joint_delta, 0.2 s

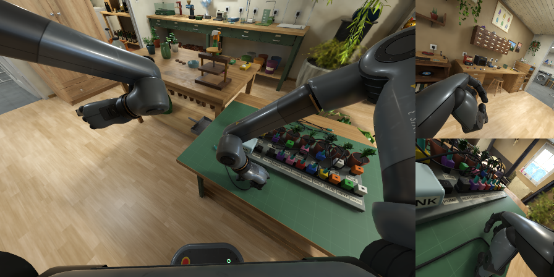R joints 109 47 -125 114 -81 81 -3, 372 -178 6, -1 0 -100, -20 -98 0, 28, tips 17 16 108, 27 77 109, 6 44 75, -13 40 67. L joints 136 59 -135 111 -96 110 20, 485 325 264, 57 61 -55, 66 -74 -13, 0, tips 13 -40 107, 25 -54 109, 6 -43 69, -13 -41 62. Torso joints 514. Base. Head -1 47. Camera 130 -2 528, 68 -2 -74, -3 -100 0

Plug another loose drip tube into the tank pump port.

R512503510506513512499501t500500500i500500500m500500500r500500500 Lt503488493i499511492m500499498r500499498
